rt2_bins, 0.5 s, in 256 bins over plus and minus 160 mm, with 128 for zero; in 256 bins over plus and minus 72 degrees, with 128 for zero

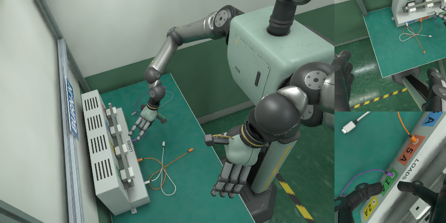R 520 -225 140, 46 11 -88, 68 60 42, 22, tips 0 -21 129, 23 98 133, 0 19 130, -23 102 130. L 379 269 546, 32 -17 -93, -36 -93 5, 126, tips 0 76 145, 23 -74 147, 0 -74 147, -23 -74 147. Base. Camera 555 506 1110, -15 -63 -76, -94 33 -10

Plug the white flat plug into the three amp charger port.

0 105 146 119 122 136 91 210 128 128 128 128 126 130 128 128 128 128 128 128 128 128 128 128 128 128 0 128 128 128 128 128 128 128 128 128 128 128 128 128 128 128
